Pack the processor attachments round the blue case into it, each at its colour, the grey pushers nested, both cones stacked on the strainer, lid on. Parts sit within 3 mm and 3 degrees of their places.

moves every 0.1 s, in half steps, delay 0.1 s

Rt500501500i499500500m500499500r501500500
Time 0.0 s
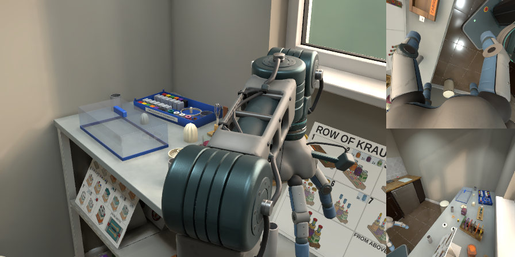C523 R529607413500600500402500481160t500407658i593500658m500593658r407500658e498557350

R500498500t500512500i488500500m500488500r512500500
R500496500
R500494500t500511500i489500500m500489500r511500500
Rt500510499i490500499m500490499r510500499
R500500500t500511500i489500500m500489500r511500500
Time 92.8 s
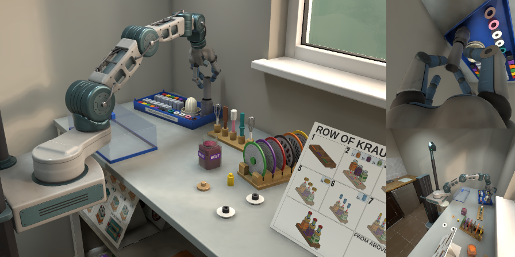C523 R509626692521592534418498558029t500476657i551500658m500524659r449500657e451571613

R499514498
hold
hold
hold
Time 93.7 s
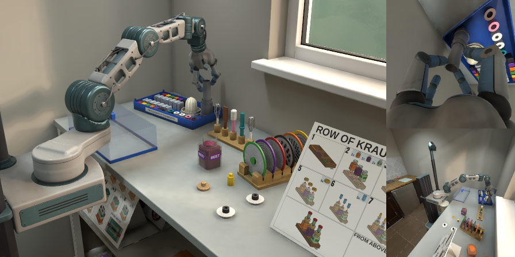C523 R509630692521592534418497558029t500476657i551500658m500524659r449500657e451571613

R500542500e492508506
R501540497
R499542498
R501538497
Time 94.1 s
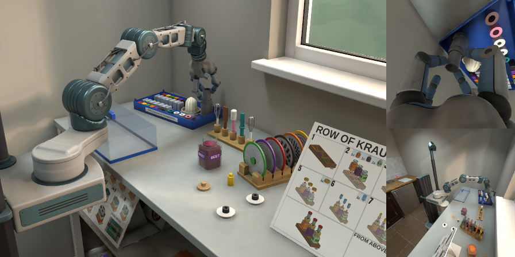C523 R509639692521592534418497557029t500476657i551500658m500524659r449500657e450573614

R501534497
R500520500
R500506500
Rt500500501m500495499
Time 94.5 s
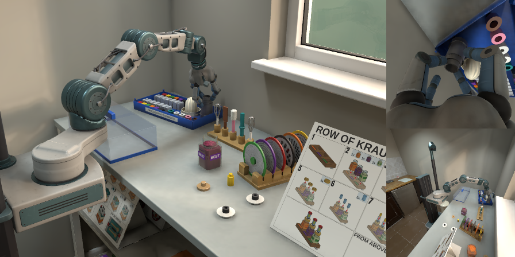C523 R509646692521592534418497557029t500476657i551500658m500524659r449500657e450574614

Rt500499501
Rt500495500i495500500m500503500r505500500
Rm500503500
Ri495500500
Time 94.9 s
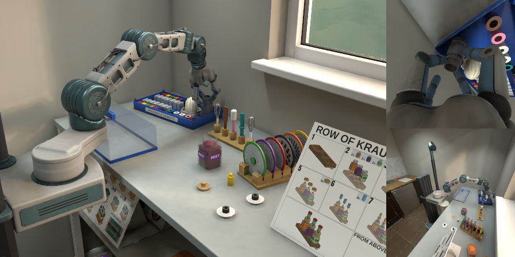C523 R509646692521592534418497558031t500474658i550500658m500523659r449500657e450574614

Rt500496499i495500500m500503500r505500500
Rt500495499i495500500r505500500
Rt500495500i495500500m500503500
Rt500493501r504500500
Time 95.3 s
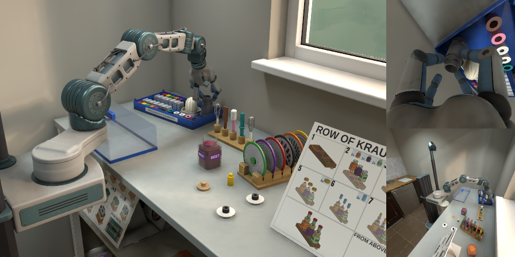C523 R509646692521592534418497558039t500469657i544500658m500527658r455500658e450574614

Rt500494501m500503500
Rt500495501
Rt500497500m500503499
Rt500498500
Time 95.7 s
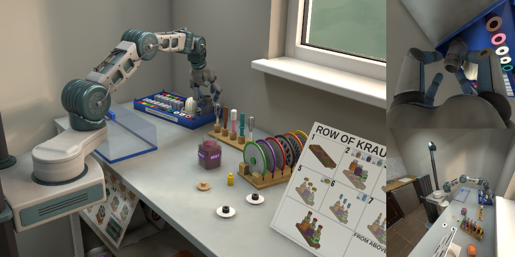C523 R509646692521592534418497558050t500461658i541500658m500530659r459500657e450574614

Rm500503499
Rt500499500
R500498500t500506500i494500500m500495500r506500500
R500490500t500512500i488500500m500495500r512500500
R500480500t500512500i488500500m500495500r512500500
R500468500t500512500i488500500m500495500r512500500
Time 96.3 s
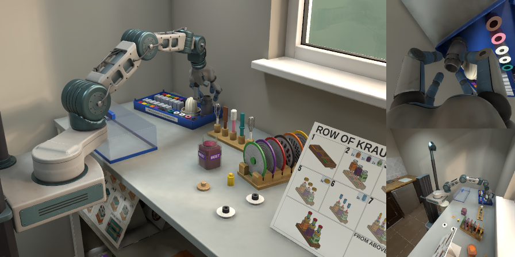C523 R509645692521592534418497558046t500465658i536500658m500529658r464500658e450574614

R501458497t500505500i494500500m500495500r505500500
R506444484498500501500t500505500i499500500m500495500r505500500
R514434467496498502500t500502499i497500499m500497499r503500499
R525440440495496503500t500505498i492500497m500493497r508500497
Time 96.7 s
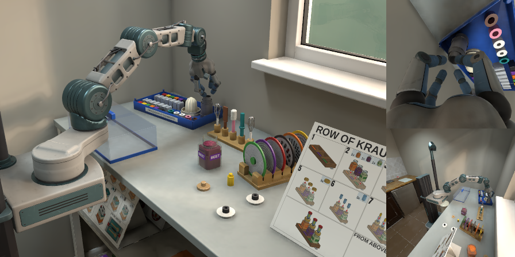C523 R509636690521592534418498558030t500475658i527500658m500524658r474500658e450571613

R536450420493494503500t500501500i496500500m500499500r503500500
R539462407492494506500t500502500i496500499m500496499r504500499
R539472403490492507500t500505498i493500497m500492497r507500497
R542480399489492505500t500499501i500500501m500502501r499500501
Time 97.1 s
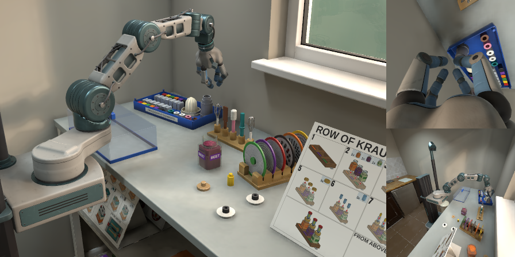C523 R516625675518594530416499555023t500478657i522500657m500521656r479500657e454564604

R544488399491492504500t500498501
R543494401490492502500
R542498399490490502500i502500501e524496461
R541504402490490502500
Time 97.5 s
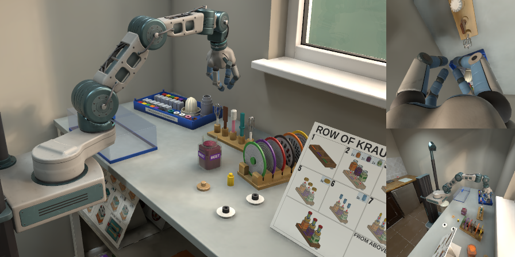C523 R525622653514596524413500550024t500478657i521500657m500521657r479500657e459560593

R543508401489490501500
R545510400488492499500
R545508400488492497500
R544506403488492497500
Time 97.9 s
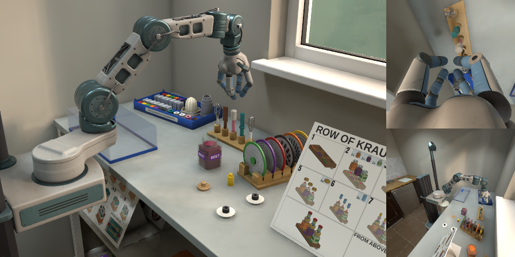C523 R534623632513598518410504543025t500478657i522500658m500522657r478500657e463560585

R546504404488492497500
R546504404489494496500
R545504402489496496500
R546504404491496500500
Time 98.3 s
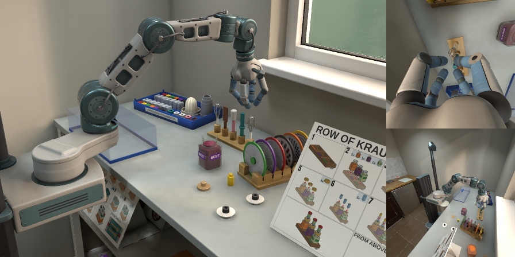C523 R544624611514598511408509537025t500478657i522500658m500522657r478500657e467560579

R551506404492496502500
R552510403493496503500
R549510405494496505500
R549512409494496507500
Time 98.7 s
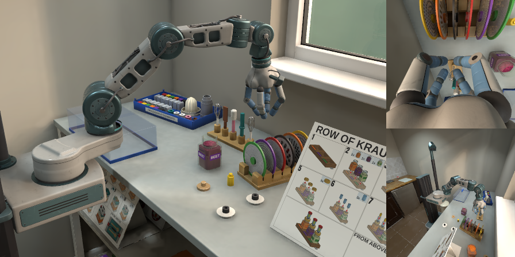C523 R554626590513599506406510534025t500478657i522500658m500522657r478500657e475563571

R547512415497498508500
R536510435499498507500
R526506455
R512504479501500502500
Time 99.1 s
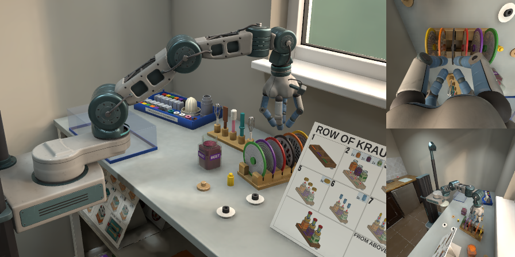C523 R563628572507600503405506531026t500478657i522500658m500522657r478500657e488570559

R503502492
hold
hold
hold
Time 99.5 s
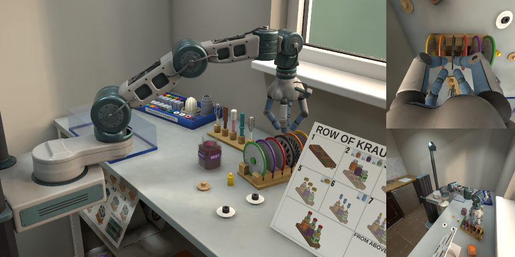C523 R565629569506600503405505531026t500478657i522500658m500522657r478500657e491571555

hold
R497520499
R496538500e485522529
R496544500e487526528
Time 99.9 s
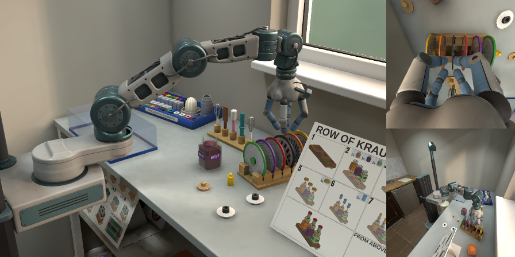C523 R565630569506600504405505531026t500478657i522500658m500522657r478500657e490571556

R497538499e491518519
R501522497
R500508500
hold
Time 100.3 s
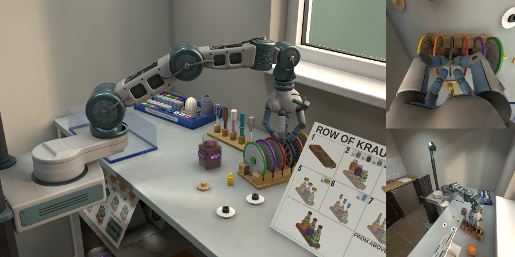C523 R564638569506600504405505531026t500478657i522500658m500522657r478500657e489575560

hold
Rt500505500i495500500m500495500r505500500
hold
Rt500505500i495500500m500495500r505500500
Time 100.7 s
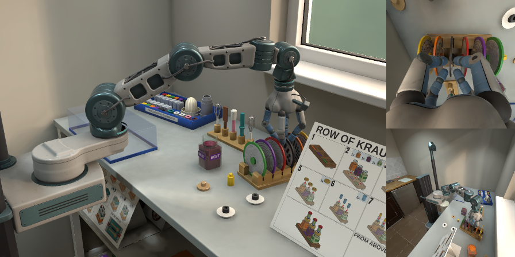C523 R564638569506600503405505531024t500478657i522500658m500522657r479500657e488575560

Rt500505500i495500500m500495500r505500500
Rt500505500i495500500m500495500r505500500
Rt500505500i495500500m500495500r505500500
Rt500501500i499500500m500497500r505500500
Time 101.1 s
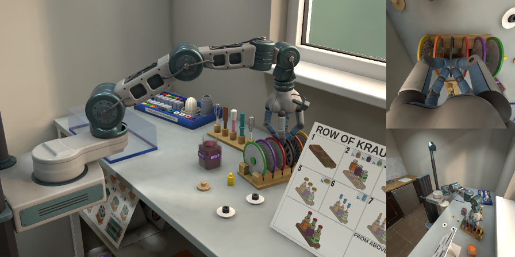C523 R564638569506600503405505531012t500485658i516500658m500516658r485500658e488575560

Rt500503498i495500497m500496497r504500497
Rt500505497i491500495m500492495r508500495
Rr507500495
R500498500i492500496
R500488500
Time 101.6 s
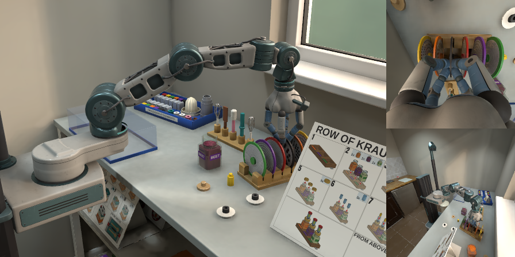C523 R564638569506600503405505531008t500487657i514500657m500514657r487500657e488575560

R500474500
R500458500m500494497
R499448503
R492444510500500496500
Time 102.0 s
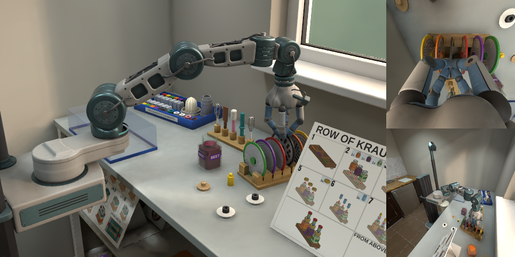C523 R564633569506600503405505531008t500487657i514500657m500514657r487500657e489573559

R478440523500502491500
R455436547503504488500
R442436560503508488500
R430446563505512491500
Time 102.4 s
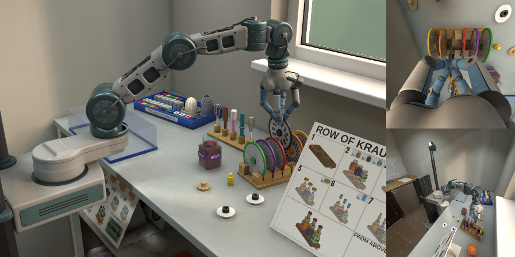C523 R559620575512599504406510533008t500487657i514500657m500514657r487500657e481565562

R420460570505514497500
R415476570506516504500
R415488570508518507500
R413496570509520511500
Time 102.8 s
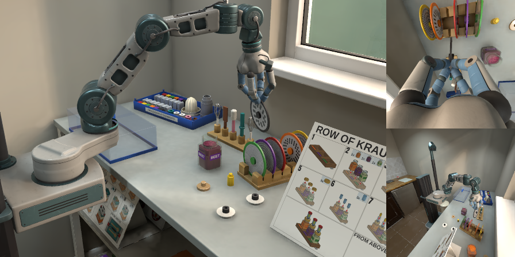C523 R543611589516598507410512543008t500487657i513500657m500513657r487500657e463555571

R413500570510522513500
R413504570508522514500
R415508574508522514500
R417512578510522513500
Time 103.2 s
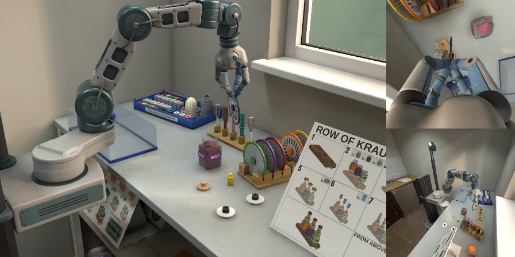C523 R525611604510599511418502557008t500487657i513500657m500513657r487500657e450549575

R420514576510522513500
R422512580509522511500
R426512582509522509500
R430512587509524505500
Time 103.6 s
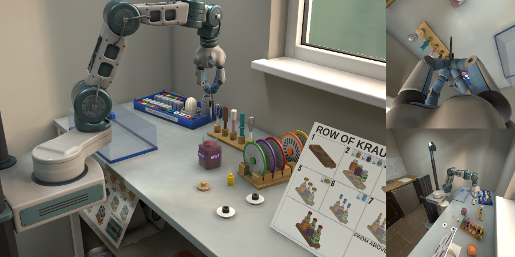C523 R507614621505598517429491570008t500487657i513500657m500513657r487500657e441546578

R433512590508524503500
R437510593509524500500
R442510595509524500500
R446510597508524498500e459508541
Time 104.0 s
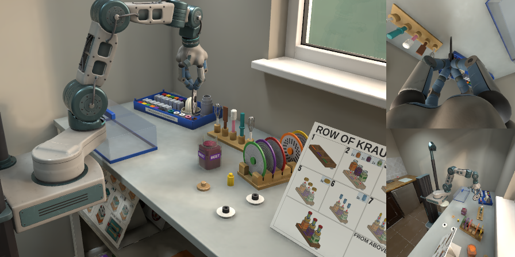C523 R493616641506597522443485581008t500487657i513500657m500513657r487500657e432545584

R449510600509524496500
R450512602508524494500i494500497r505500498
R454512602508524494500
R459514602510524493500
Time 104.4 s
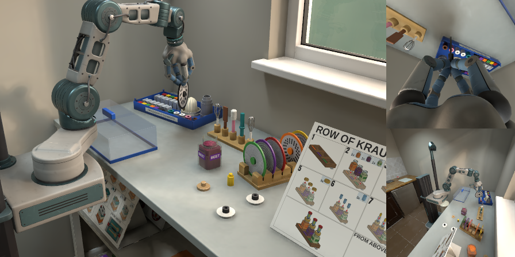C523 R482619662512596526458481589008t500487657i513500657m500513657r487500657e425547594

R461516606509524491500
R464520604509524491500
R469524605510524493500
R472528601511526495500
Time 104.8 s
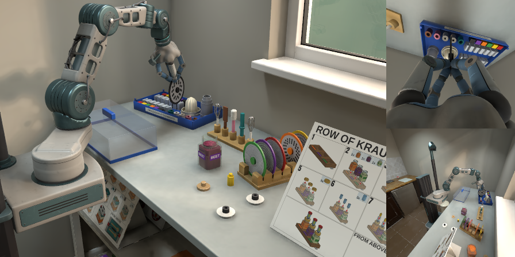C523 R473623685521593529474477594008t500487657i513500657m500513657r487500657e420553606

R473528596510524498500
R481524573508520498500
R491516548505514497500
R497508523504506498500
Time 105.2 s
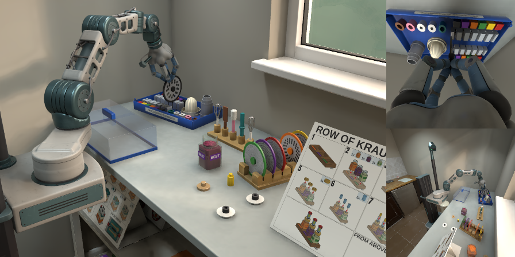C523 R468629704528591530490472595008t500487657i513500657m500513657r487500657e418564620

R499504512
hold
hold
hold
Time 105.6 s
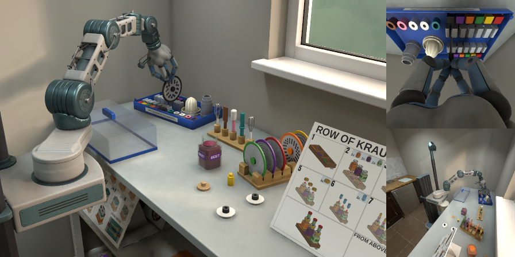C523 R467630708529591530493470595008t500487657i513500657m500513657r487500657e418567623

hold
hold
R500510500499502498500
R499520498498504496500
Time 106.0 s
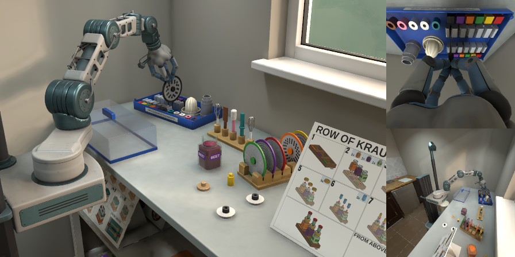C523 R468630708529591530493470595008t500487657i513500657m500513657r487500657e418567623

R499524498
R500520500
R500522500
R500526500
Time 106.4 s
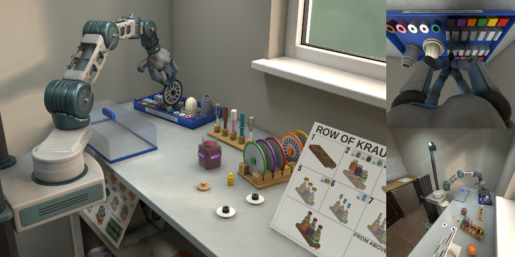C523 R468634707531590529494471596008t500487657i513500657m500513657r487500657e417568624

R500526500
R500524500
R499514498
hold
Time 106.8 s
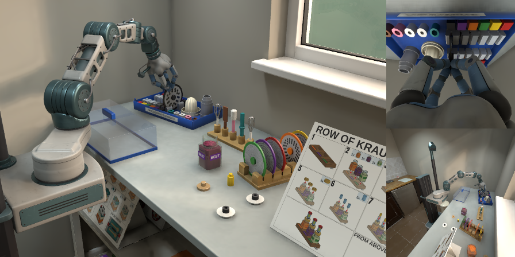C523 R468640708531591529494471596008t500487657i513500657m500513657r487500657e418569625

hold
R502500499
hold
hold
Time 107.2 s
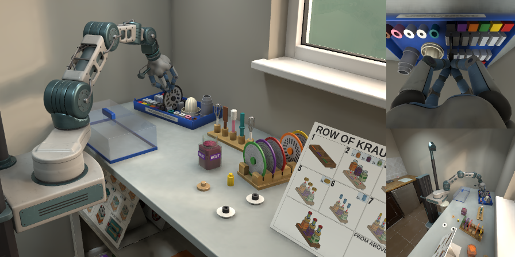C523 R468641708531590529494471596008t500487657i513500657m500513657r487500657e418569624

Rt500503499i497500499m500497499r503500499
Rt500499500i499500500m500499500r499500500
Rt500498500i502500500m500502500r498500500
Rt500497500i503500500m500503500r497500500
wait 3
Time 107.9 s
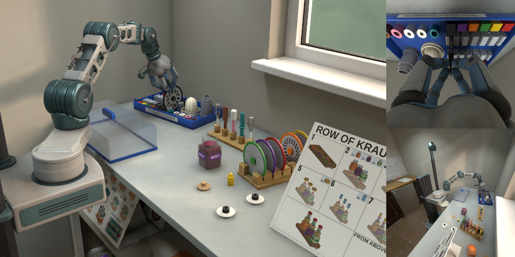C523 R468640707531590529494471596013t500484657i516500657m500516657r484500657e418569624

Rt500499500
Ri501500500r499500500
Rt500499500
Rm500501500
R500496500t500497500i503500500m500503500r497500500
R500488500
R500476500
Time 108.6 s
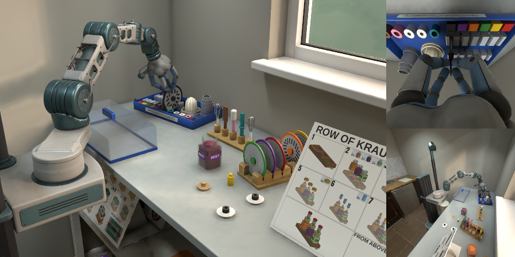C523 R468640708531590529494471596016t500482657i518500657m500518657r483500657e418569624

R500466500e496500500
R506454493501502502500e497494495
R514442478502508504500
R531436457503518505500
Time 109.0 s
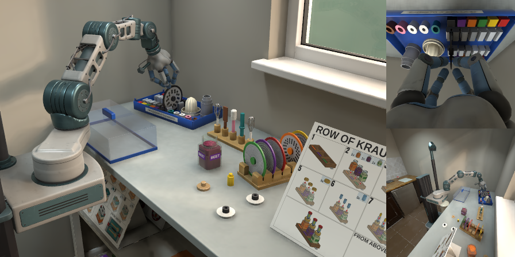C523 R468633707531591529494471596021t500480657i520500657m500520657r480500657e417568624

R547440439503526507500
R556452426504530509500
R561464417502532510500
R562474414502534510500
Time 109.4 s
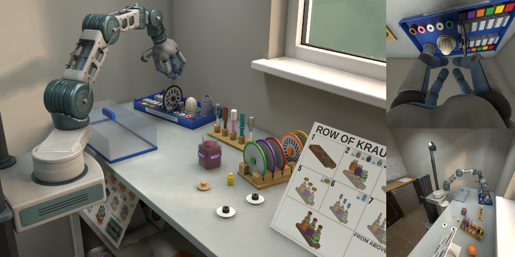C523 R477621695531591527512468594021t500480657i520500657m500520657r480500657e420560616

R563484416501534511500
R566494415500534509500
R566500415499534507500
R566504415497534508500e526500479
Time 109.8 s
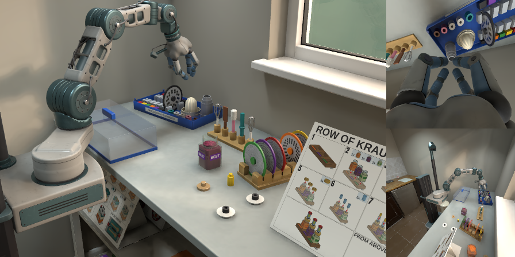C523 R490617677530593520537469587021t500480657i520500657m500520657r480500657e425555608

R565508415497534508500
R565512415499534507500
R566512415500534504500
R566512415500534504500
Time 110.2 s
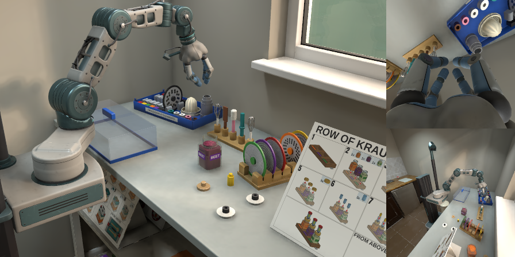C523 R504619658529595512560472575021t500480657i520500657m500520657r480500657e431555603

R565512417501534506500
R567514416501534506500
R569512416503534505500
R567510416504534505500
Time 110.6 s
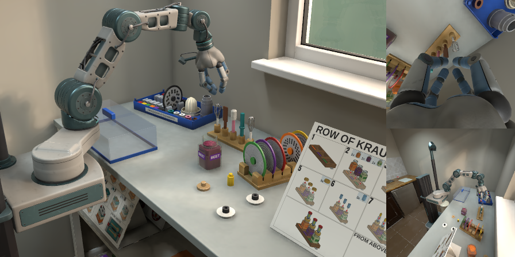C523 R518622640527596505578475557021t500480657i520500657m500520657r480500657e440555598

R567508416504534505500e547516474
R569508416506534504500
R567508416506534504500
R568506414506534504500
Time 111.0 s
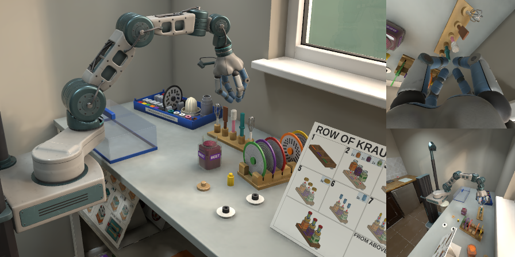C523 R533624622525597502591476535021t500480657i520500657m500520657r480500657e451558592

R569506416506532504500
R570506417506534504500
R567508416506534504500
R567508416508534503500
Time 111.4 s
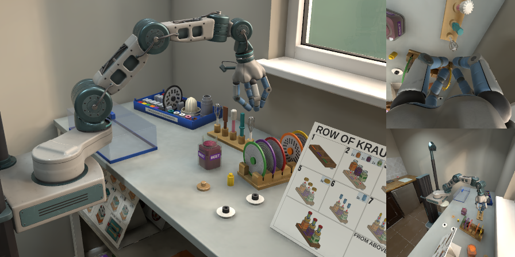C523 R547625604522598500597478510021t500480657i520500657m500520657r480500657e464562584

R569508416508534503500e569538453
R568508418505532502500e570542457
R566508423505532502500
R556506435505528502500
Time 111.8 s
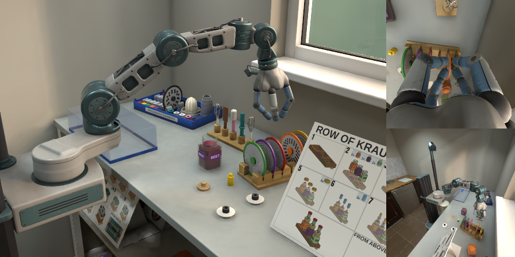C523 R562627586519598500597481484021t500480657i520500657m500520657r480500657e479570575

R540506449503520501500
R524502471502512499500
R511500491
R504500498
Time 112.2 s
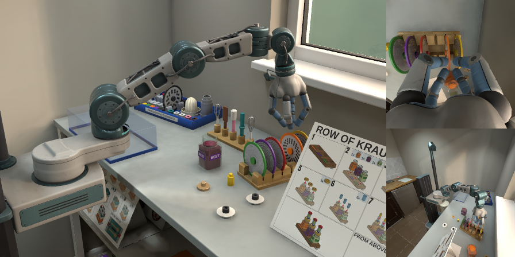C523 R571628574518598499593483468021t500480657i520500657m500520657r480500657e489575567

R502500499
hold
hold
R501514497t500498500i503500500m500503500r497500500
R501528497500502500500
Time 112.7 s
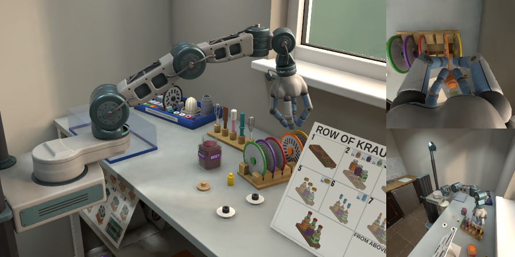C523 R571628574518598499593482468021t500480657i520500657m500520657r480500657e489575566

R502536499t500498500
R500536500i501500500e497522508
R499534498
R500528500
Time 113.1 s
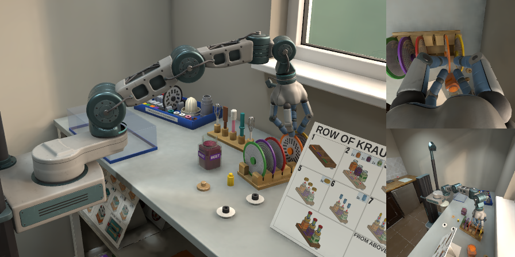C523 R572635574518598499593483467026t500478657i523500657m500522657r478500657e489579567

R500516500
hold
hold
hold
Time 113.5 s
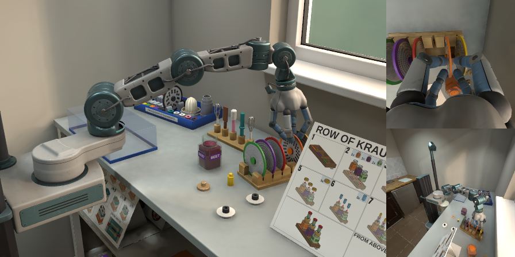C523 R572639574518598499593482467026t500478657i523500657m500523657r477500657e488581568

hold
Rt500505500i495500500m500496500r504500500
hold
Rt500505500i495500500m500496500r504500500
Rt500505500i495500500m500496500r505500500
Rt500505500i495500500m500496500
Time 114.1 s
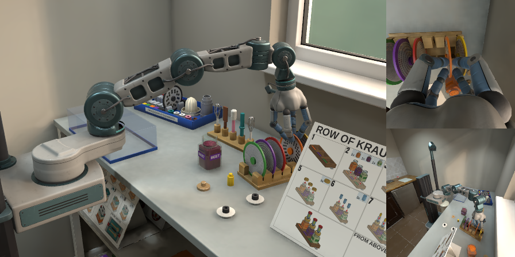C523 R572639574518598499593482467018t500482657i518500657m500519657r481500657e488581568

Rt500505500i495500500m500496500r505500500
Rt500501500i499500500m500495500r505500500
Rm500499500r505500500
Rt500502499i498500499r501500500
